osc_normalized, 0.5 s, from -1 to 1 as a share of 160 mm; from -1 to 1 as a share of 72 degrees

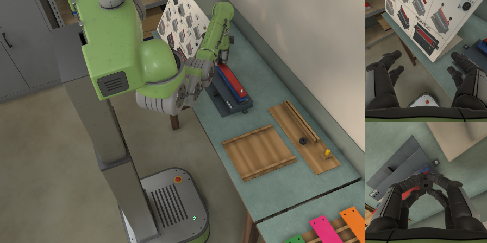R 468 242 959, 0 0 -100, 59 81 0, 0, tips 19 -8 146, 18 7 146, -18 8 146, -18 -8 146. L 254 307 955, 50 61 -62, 77 -64 0, 101, tips 18 59 146, 18 -58 147, -18 -58 146, -18 59 147. Base. Camera -43 -822 1999, 16 60 -78, 93 -36 -8

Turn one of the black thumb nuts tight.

[0.004, -0.004, 0.001, -0.001, 0.002, 0.314, 0.73, -0.004, -0.058, 0.003, 0.000, 0.056, 0.007, 0.000, 0.053, 0.005, 0.000, -0.054, 0.009, 0.000, 0.000, 0.000, 0.000, 0.000, 0.000, -0.61, 0.000, 0.000, 0.000, 0.000, 0.000, 0.000, 0.000, 0.000, 0.000, 0.000, 0.000, 0.000, 0.000, 0.000, 0.000]
